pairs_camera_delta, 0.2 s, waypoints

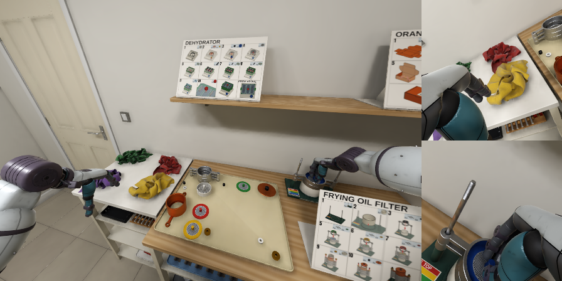R 595 207 797, 0 85 52, 23 -51 83, 8, tips 22 44 153, 34 73 155, 9 71 154. L -443 229 580, 0 88 47, -7 47 -88, 119, tips 21 14 152, 30 -130 154, 6 -130 154. Base. Camera 684, 0 -88 -47

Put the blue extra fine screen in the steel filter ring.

R: position x=+0 y=+1 z=+0 grip=+20 thumb thumb_x=+0 thumb_y=-12 thumb_z=+0 index index_x=+0 index_y=+8 index_z=+0 middle middle_x=+0 middle_y=+10 middle_z=+0 | L: position x=+0 y=+0 z=+0 | base forward=+0 left=+0 turn_left=+0.0
